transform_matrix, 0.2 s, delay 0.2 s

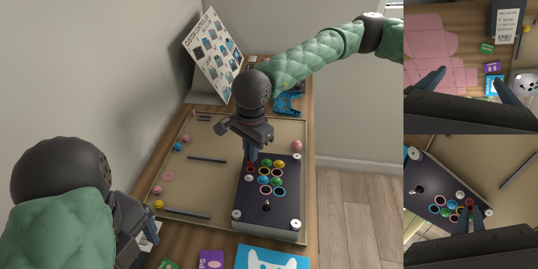R 732 -26 907, 0 0 -100, 94 -35 0, 11. L 742 394 1044, 0 0 -100, 0 -100 0, 110. Base. Camera 514 461 1447, 46 -61 -65, -84 -52 -11
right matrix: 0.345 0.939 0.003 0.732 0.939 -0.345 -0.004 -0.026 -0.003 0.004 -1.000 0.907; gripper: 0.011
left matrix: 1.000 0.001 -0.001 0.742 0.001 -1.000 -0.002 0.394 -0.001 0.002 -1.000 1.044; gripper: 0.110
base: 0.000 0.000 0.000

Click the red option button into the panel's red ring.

right matrix: 0.345 0.939 0.003 0.730 0.939 -0.345 0.000 -0.023 0.001 0.003 -1.000 0.898; gripper: 0.000
left matrix: 1.000 0.000 -0.003 0.742 0.000 -1.000 -0.001 0.393 -0.003 0.001 -1.000 1.043
